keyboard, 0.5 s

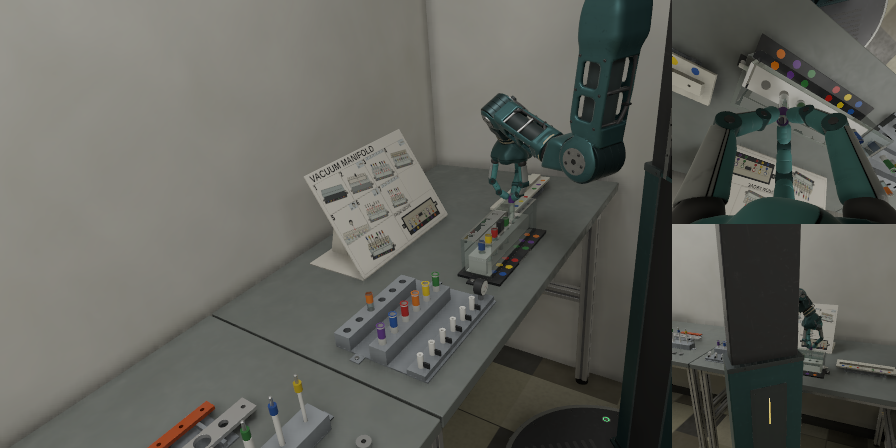R 374 537 1223, -1 100 0, -63 0 -77, 11, tips 0 -15 151, 11 6 151, -12 7 151. Base. Camera 674, -6 41 91, 99 15 0

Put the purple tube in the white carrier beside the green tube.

> d1 f11 x11
